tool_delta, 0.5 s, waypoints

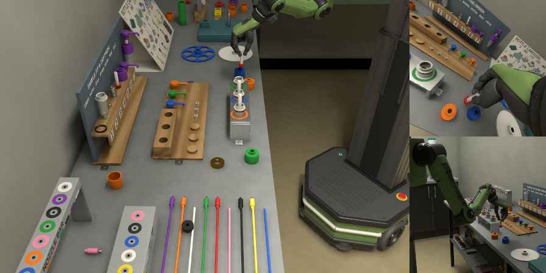R 123 715 1416, 0 100 0, -100 0 7, 4, tips 16 37 125, 24 54 125, 6 56 126, -10 43 56. Base. Camera 857, -2 62 78, 100 3 0

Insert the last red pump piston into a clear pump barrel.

R615509455500500460496t500507498i499497499m500495498r500500500 B500500500
